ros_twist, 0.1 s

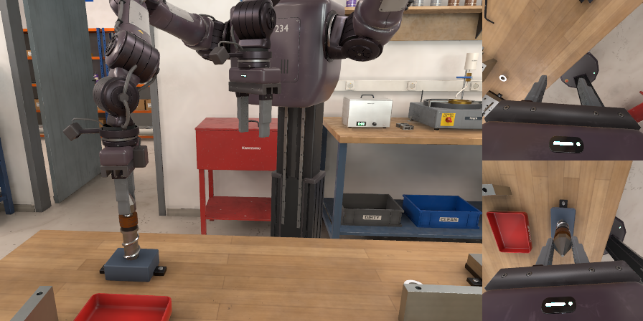R 582 -86 152, 0 0 -100, -83 -56 0, 31. L 391 90 286, 0 0 -100, -39 -92 0, 57. Base. Camera 1011 429 419, -83 -49 -27, -51 86 0

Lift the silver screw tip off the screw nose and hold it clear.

right_twist: {linear: {x: 0.000, y: 0.009, z: 0.002}, angular: {x: -0.03, y: -0.02, z: 1.66}}
right_gripper: {position: 0.000}
left_twist: {linear: {x: 0.000, y: 0.000, z: 0.000}, angular: {x: 0.00, y: 0.00, z: 0.00}}
left_gripper: {position: 0.057}
cmd_vel: {linear: {x: 0.000, y: 0.000}, angular: {z: 0.00}}
